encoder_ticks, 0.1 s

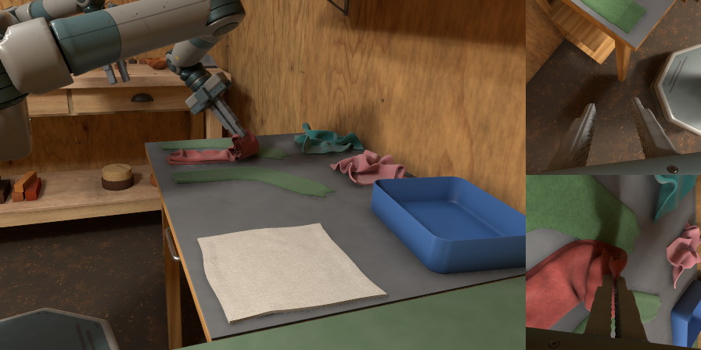R joints 108 5 -115 101 -102 98 54, 639 -76 868, 43 -52 -74, 46 -58 67, 5. L joints 111 81 -87 134 109 -84 1, 421 335 970, 19 -28 -94, -82 -57 0, 48. Torso joints 567. Base. Camera 76 -1135 1203, 48 80 -35, 86 -51 3
3274,2108,735,3194,885,3160,2659,5,3311,2970,1062,3578,3293,1087,2058,48,567,0,0,2048

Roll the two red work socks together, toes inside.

3273,2058,697,3230,842,3189,2711,4,3312,2971,1062,3578,3293,1087,2058,48,567,0,0,2048
